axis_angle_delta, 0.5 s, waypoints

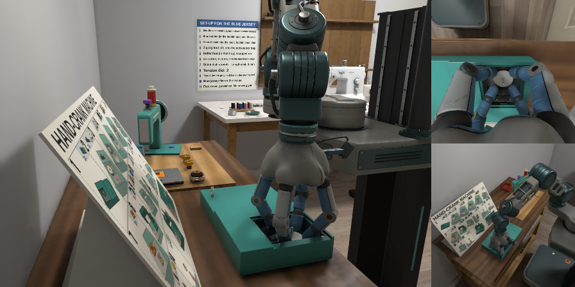R 394 355 35, 0 0 -100, 70 71 0, 38, tips 0 -29 157, 29 0 157, 0 28 158, -28 0 157. Base. Camera 657 812 324, -26 -93 -26, -96 27 0

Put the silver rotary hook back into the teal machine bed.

position: 0.0 0.0 4.0; rotation: -0.02 -0.10 -1.00 0.5; gripper: 3.9; thumb: 0.0 0.0 0.0; index: 0.0 0.0 0.0; middle: 0.0 0.2 0.0; ring: -0.2 0.0 0.0
base: 0.0 0.0 0.0
